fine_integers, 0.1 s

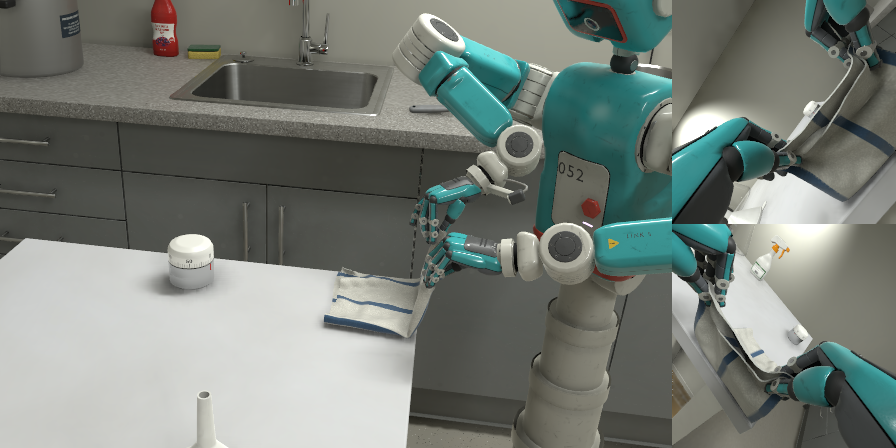R 344 -37 1008, 32 2 -95, 83 -49 27, 0, tips 9 24 84, 14 31 82, 2 32 84, -8 28 80, -18 55 72. L 418 39 1008, 36 -49 -79, -46 64 -61, 0, tips 11 -27 83, 15 -34 83, 4 -32 84, -8 -28 81, -18 -30 72. Camera 996 592 1452, -55 -71 -43, -80 60 4
34443,-3750,100754,25557,14920,4388,0,888,2425,8364,1436,3140,8234,206,3166,8442,-817,2825,8049,-1830,5507,7216,41809,3853,100800,-8651,26556,-9106,0,1062,-2699,8326,1541,-3372,8311,398,-3154,8406,-805,-2834,8059,-1775,-3009,7225

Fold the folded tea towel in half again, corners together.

35063,-4349,100812,25606,14951,4269,0,1159,4547,7585,1243,2125,7765,344,2362,8015,-815,2818,8047,-1829,5563,7214,42480,3296,100856,-8688,26647,-8975,0,1147,-4722,7537,1236,-2146,7806,318,-2429,7983,-804,-2829,8059,-1756,-2956,7216
